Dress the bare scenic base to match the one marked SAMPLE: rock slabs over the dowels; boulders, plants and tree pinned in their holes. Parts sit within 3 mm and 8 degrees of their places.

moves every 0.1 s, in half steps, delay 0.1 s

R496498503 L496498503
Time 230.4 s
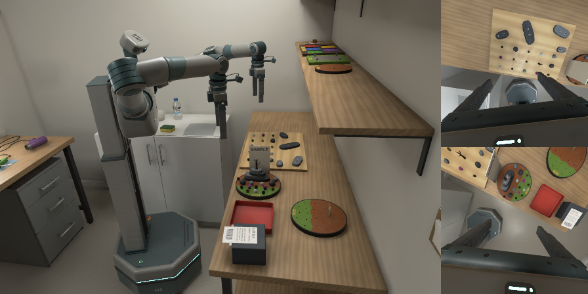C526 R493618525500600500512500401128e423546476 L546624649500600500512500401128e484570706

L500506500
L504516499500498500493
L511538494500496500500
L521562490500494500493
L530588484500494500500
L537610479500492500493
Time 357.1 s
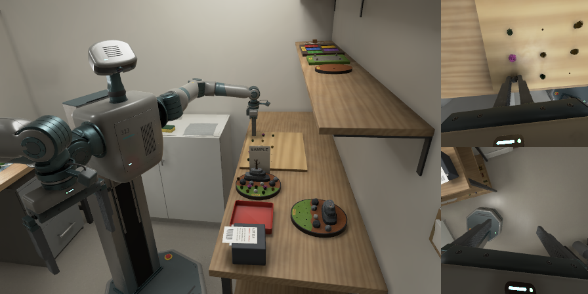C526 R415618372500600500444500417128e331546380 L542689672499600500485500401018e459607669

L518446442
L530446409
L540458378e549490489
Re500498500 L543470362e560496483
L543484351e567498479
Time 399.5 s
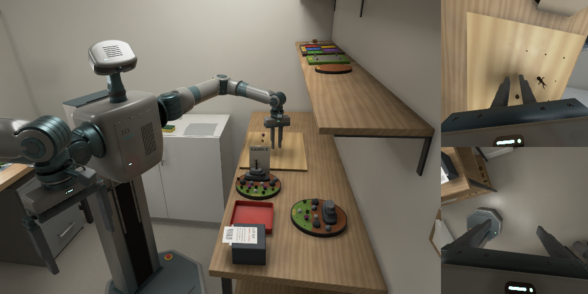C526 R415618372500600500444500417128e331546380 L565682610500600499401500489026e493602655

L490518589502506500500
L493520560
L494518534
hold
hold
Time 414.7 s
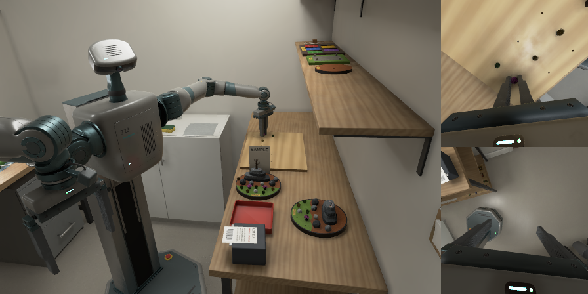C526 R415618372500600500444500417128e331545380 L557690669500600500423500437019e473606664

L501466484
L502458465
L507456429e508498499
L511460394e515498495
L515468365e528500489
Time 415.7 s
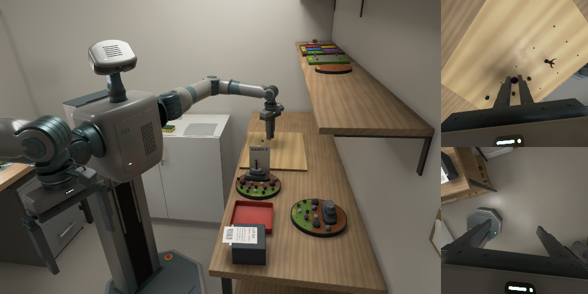C526 R415618372500600500444500417128e331546380 L562679630500600501423501437019e481604661

L513492341
L513492341
L513492341498502500500
L513494341
L513494341
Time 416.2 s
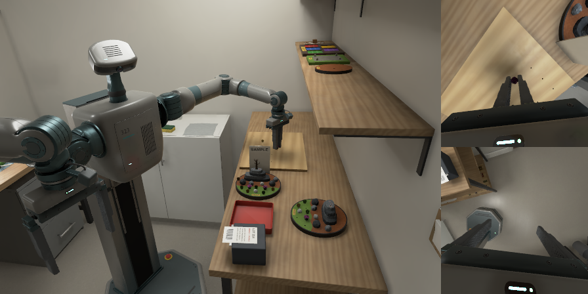C526 R415618372500600500444500417128e331546380 L565678596500600501422500437019e498601651

L513494341498502500500
Re500500500 L511494343e592482407
L511492343500502500500
L511490343500502498500
L511492341
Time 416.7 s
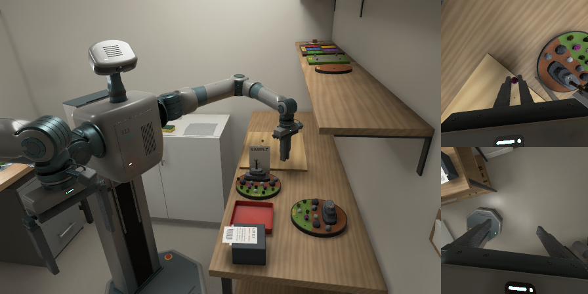C526 R415618372500600500444500417128e331546380 L569677562500600501421500438019e518598633

L509494342498502500500
L509494342498502500500e570488373
L509492342e563488368
L509494342500502498500e557492359
L509498342e548498357
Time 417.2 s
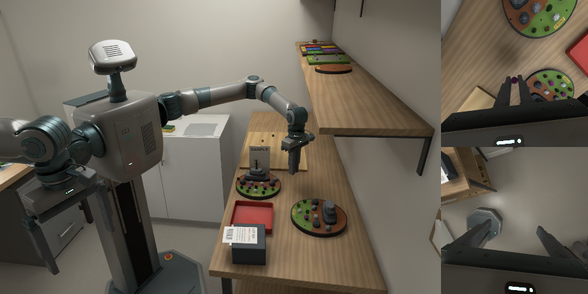C526 R415618372500600500444500417128e330545380 L571676529499600500421500439019e534595607

L507502342e541500350
L506510348498502498500e531504354
L506520358
L505532385
L504540412
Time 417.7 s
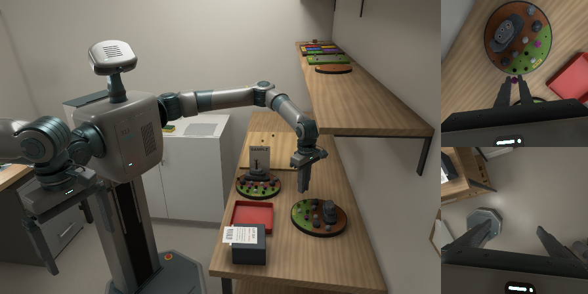C526 R415618372500600500444500417128e330546380 L573678496500600500420500440019e543595577

L502542447
L501534473
L500522492
hold
L498502502500500500500
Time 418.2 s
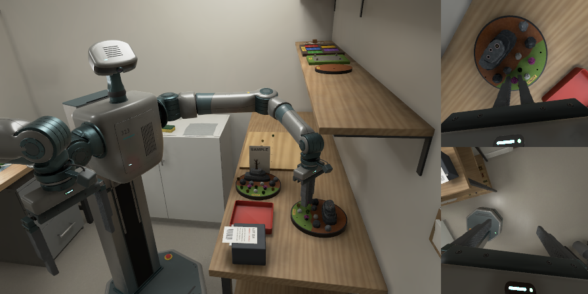C526 R415618372500600500444500417128e330546380 L574686486500600500420500440019e543600565

hold
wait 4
L501498504
L501498506
hold
hold
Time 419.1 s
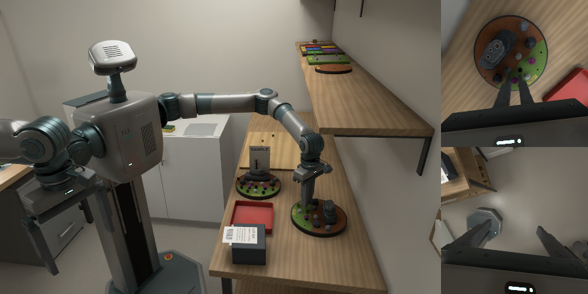C526 R415618372500600500444500417128e330546380 L574686487500600500420500440019e543601565

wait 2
L498500502
L498502502
L498506502
L498508502
L498510500
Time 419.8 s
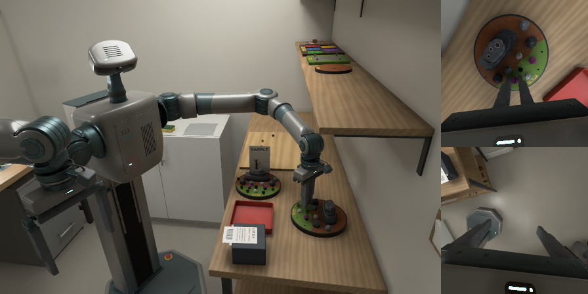C526 R415618372500600500444500417128e330546380 L574686487500600500420500440019e543601565

L498510500
L498512502
L498510502
L498508502
hold
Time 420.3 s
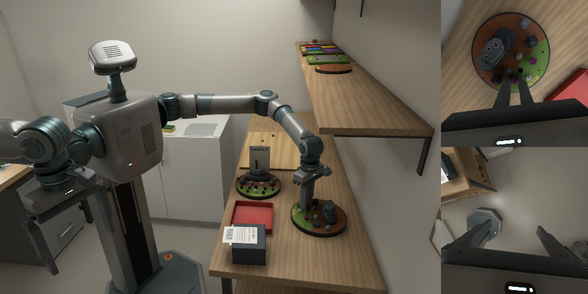C526 R415618372500600500444500417128e330546380 L574689487500600500420500440019e543602564

hold
hold
L498498502500500500506
hold
hold
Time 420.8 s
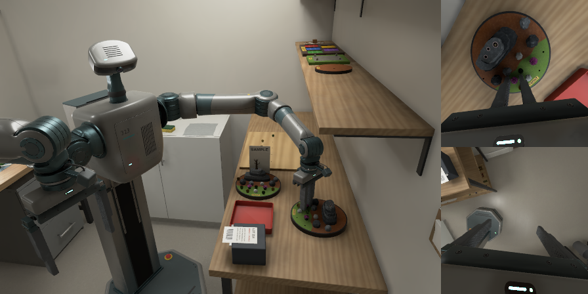C526 R415618372500600500444500417128e330546380 L574690487500600500420500440025e543603564

hold
L500492502
L500478502
L499458504
L498434513e500466510
L498424533e498456533
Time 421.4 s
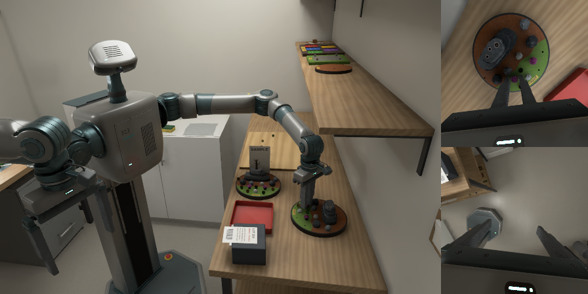C526 R415618372500600500444500417128e330546380 L574687487500600500420500440025e543601565

L498424567
L497440602500498500500
L497458633500494500500
L496476649500492500500
L495490658500492502500e467496637
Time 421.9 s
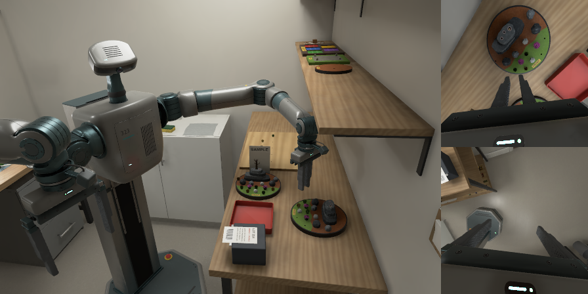C526 R415618372500600500444500417128e330546380 L574673502501600500421501439025e542594581

L495500660500490502500
L495506660500488502500
L495510658500486502500
L493510658500484500500
L493510658500484500500
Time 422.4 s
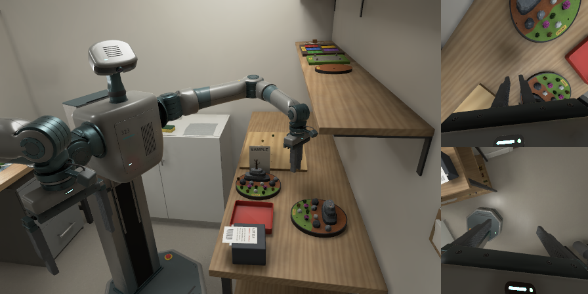C526 R415618372500600500444500417128e330546380 L573673535500600500426500433025e533595610

L495508658502484500500
L495508658502484500500
L495510658502484500500
L493510658500484502500
L495510658500484502500
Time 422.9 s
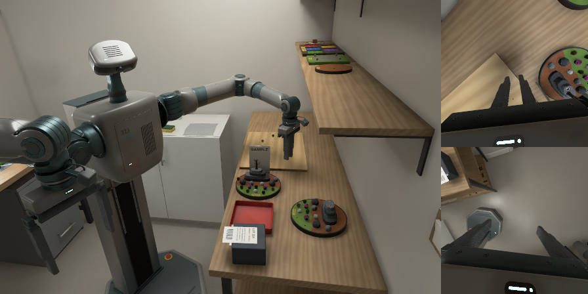C526 R415618372500600500444500417128e330546380 L572675569500600500434500425025e518598634

L495508658500484500500
L495508658502484500500
L493508658502484500500
L493510658502484500500
Re502498500 L495510658502484500500e437514542
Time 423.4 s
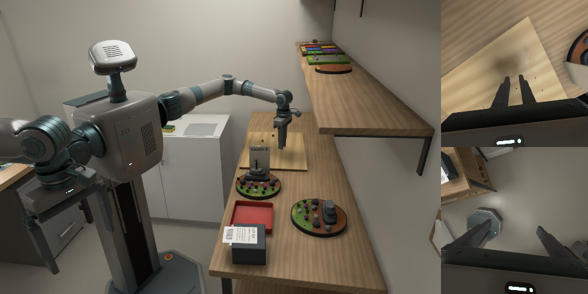C526 R415618372500600500444500417128e330546380 L571678602500600499443499418025e501601649

L495508658502486500500
L495508658502488500500
L493512658502490500500
L494512654502490500500
L493514648
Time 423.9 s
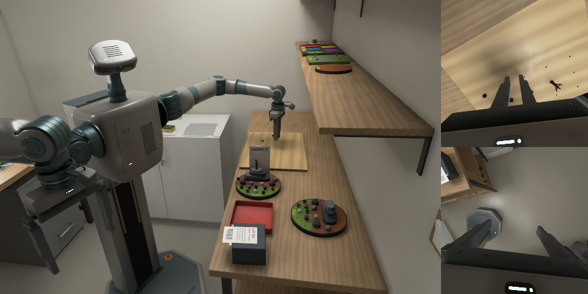C526 R415618372500600500444500417128e331546380 L571680636499600500452499412025e489603657

L495514635502494498500
L495516615
L496516588
L497516560
L498514535
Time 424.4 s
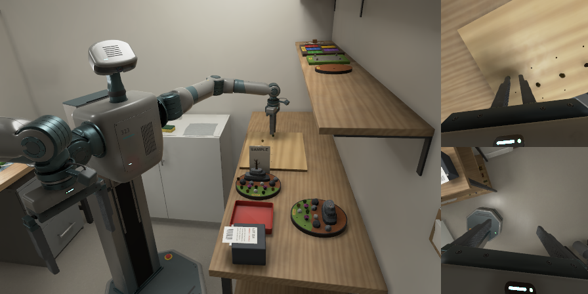C526 R415618372500600500444500417128e331546380 L570684663500600499455499411025e486603659

hold
hold
hold
L498498500500500500500
hold
hold
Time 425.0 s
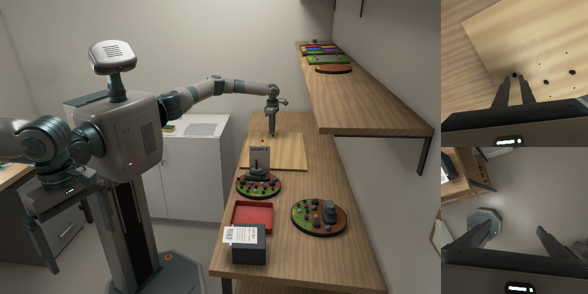C526 R415618372500600500444500417128e331546380 L570686667500600500455500411025e487603659

L500502498
L501510496500500500497
L503516495500500500496
L505518495
L505514495
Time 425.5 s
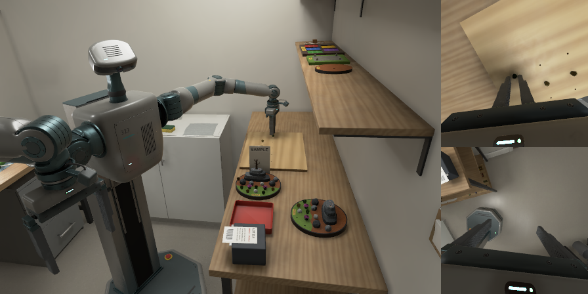C526 R415618372500600500444500417128e331546380 L571688667500600500455500411021e488603658

L503510495
hold
L498500498500500500497
L498498500500500500496
L498498500500500500497
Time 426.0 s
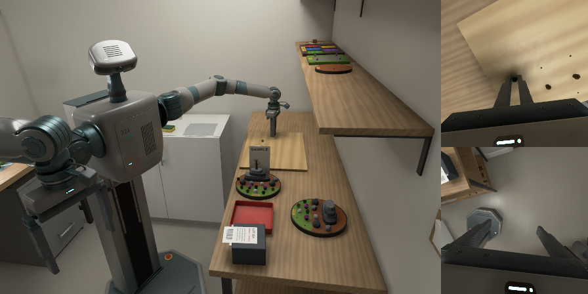C526 R415618372500600500444500417128e331546380 L572691666500600500455500411018e489603657

hold
L498498498500500500497
hold
hold
L498494500
L498490500e498508500
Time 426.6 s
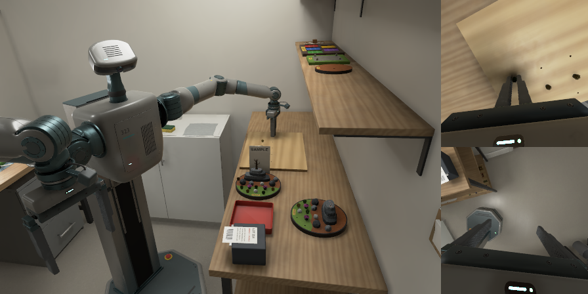C526 R415618372500600500444500417128e331546380 L572691666500600500455500411014e490603657

L498484500
L497478496
L497466484
L498458466
L497456429
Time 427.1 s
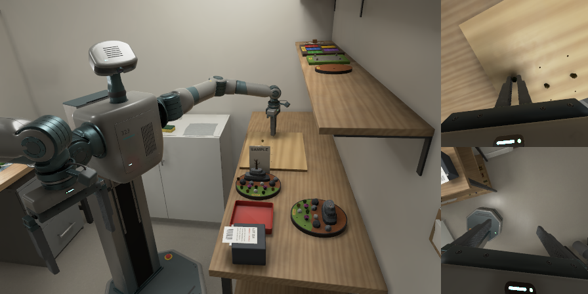C526 R415618372500600500444500417128e331546380 L572688666500600500455500411014e489604658

L496460395
L495468367
L493476353
L493484345
L491488343
